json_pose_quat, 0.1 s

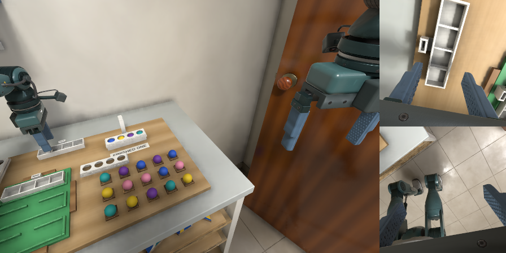R 323 -258 255, 0 0 -100, 0 -100 0, 110. L 615 390 68, -1 0 -100, -94 -35 1, 56. Base. Camera 117 -10 449, 81 -10 -58, -12 -99 0
{"right": {"position": [0.323, -0.258, 0.255], "rotation": [0.000, -1.000, 0.000, 0.000], "gripper": 0.110}, "left": {"position": [0.615, 0.390, 0.068], "rotation": [0.004, 0.822, -0.570, -0.005], "gripper": 0.056}, "base": [0.000, 0.000, 0.000]}

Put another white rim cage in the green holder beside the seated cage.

{"right": {"position": [0.324, -0.258, 0.256]}, "left": {"position": [0.617, 0.390, 0.067], "rotation": [0.001, 0.822, -0.570, -0.004]}}
